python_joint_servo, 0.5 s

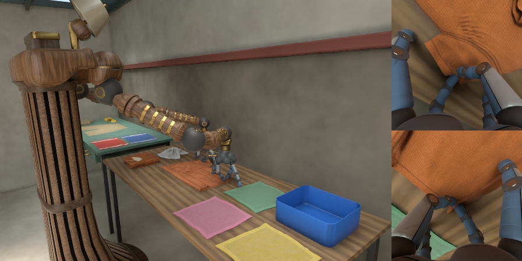R joints 60 61 -95 86 62 -84 35, 689 -389 17, 0 0 -100, 100 -9 0, 0, tips 0 -13 177, 120 0 176, 0 6 173, -124 0 174. L joints -4 69 -88 35 76 -74 35, 824 -58 16, 0 0 -100, -100 9 0, 1, tips 0 12 174, 119 0 175, 0 -8 172, -119 0 175. Torso joints 381. Base. Camera -379 -1419 649, 62 75 -22, 77 -64 -4
right.servo_j([1.042, 1.070, -1.649, 1.509, 1.073, -1.472, 0.603])
right.gripper.move(0.000)
right.move_thumb(0.000, -0.013, 0.177)
right.move_index(0.120, 0.000, 0.176)
right.move_middle(0.000, 0.006, 0.173)
right.move_ring(-0.124, 0.000, 0.174)
left.servo_j([-0.075, 1.206, -1.528, 0.603, 1.322, -1.292, 0.613])
left.gripper.move(0.001)
left.move_thumb(0.000, 0.012, 0.174)
left.move_index(0.119, 0.000, 0.175)
left.move_middle(0.000, -0.008, 0.172)
left.move_ring(-0.119, 0.000, 0.175)
torso.move(0.381)
base.move(0.000, 0.000, 0.000)

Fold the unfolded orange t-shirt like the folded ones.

right.servo_j([1.044, 1.067, -1.652, 1.514, 1.071, -1.473, 0.605])
right.move_thumb(0.000, 0.004, 0.167)
right.move_index(0.115, 0.000, 0.177)
right.move_middle(0.000, -0.012, 0.161)
right.move_ring(-0.115, 0.000, 0.177)
left.servo_j([-0.071, 1.205, -1.529, 0.612, 1.321, -1.294, 0.618])
left.gripper.move(0.000)
left.move_thumb(0.000, 0.002, 0.168)
left.move_index(0.115, 0.000, 0.177)
left.move_middle(0.000, 0.006, 0.162)
left.move_ring(-0.116, 0.000, 0.177)
